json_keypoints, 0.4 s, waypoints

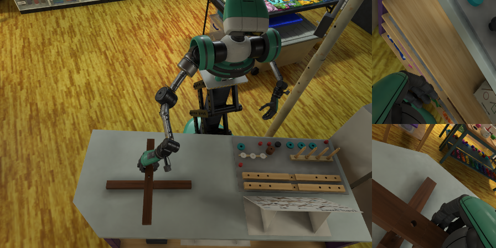R 487 -602 954, 4 -1 -100, -21 -98 0, 33, tips 15 22 124, 21 70 125, 5 70 125, -12 70 122, -27 69 109. L 238 215 861, 12 -90 -41, -58 -40 71, 56, tips 15 -11 124, 21 -82 125, 4 -83 125, -12 -82 121, -28 -85 109. Base. Camera 1022 -663 2077, -55 23 -80, 29 95 8
{"right": {"points": [482.8, -600.9, 1073.6, 492.9, -576.0, 953.6, 481.5, -628.2, 953.7], "thumb": [15.2, 21.8, 124.2], "index": [20.6, 70.3, 125.2], "middle": [4.6, 70.2, 125.0], "ring": [-12.1, 69.7, 121.7], "little": [-27.4, 68.8, 109.3]}, "left": {"points": [223.6, 323.1, 909.6, 215.7, 199.4, 887.5, 260.3, 229.7, 833.6], "thumb": [15.4, -11.3, 124.2], "index": [20.8, -82.4, 125.0], "middle": [4.4, -82.7, 125.0], "ring": [-12.3, -82.4, 121.3], "little": [-27.6, -85.1, 109.3]}, "base": [0.0, 0.0, 0.000]}

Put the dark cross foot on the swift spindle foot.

{"right": {"points": [481.8, -600.9, 1066.7, 490.6, -583.6, 946.7, 482.4, -621.2, 946.8], "thumb": [16.3, 68.9, 102.2], "index": [20.1, 45.2, 116.3], "middle": [5.1, 56.1, 120.0], "ring": [-11.5, 63.3, 120.3], "little": [-27.1, 66.1, 109.1]}, "left": {"points": [223.9, 323.9, 909.5, 216.1, 200.2, 887.2, 260.5, 230.4, 833.6], "thumb": [15.4, -11.6, 124.2], "index": [20.9, -82.9, 124.9], "middle": [4.4, -82.5, 124.9], "ring": [-12.2, -82.5, 121.2]}, "base": [0.0, -0.2, 0.000]}
